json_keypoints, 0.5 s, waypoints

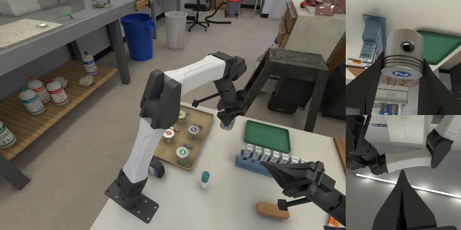R 274 -43 209, 18 96 22, -97 21 -10, 0. L 461 113 148, 9 -50 -86, 99 13 3, 51. Camera -89 42 651, 63 37 -68, 51 -86 0
{"right": {"points": [252.4, -158.3, 182.2, 283.6, -45.2, 209.6, 264.1, -41.1, 207.5]}, "left": {"points": [451.0, 173.9, 250.6, 496.7, 117.8, 148.4, 426.0, 108.9, 146.6]}}

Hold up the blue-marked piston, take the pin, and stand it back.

{"right": {"points": [252.4, -158.2, 182.2, 283.6, -45.2, 209.6, 264.1, -41.1, 207.5]}, "left": {"points": [515.7, 277.7, 181.4, 564.2, 231.0, 77.5, 506.5, 210.3, 78.0]}}
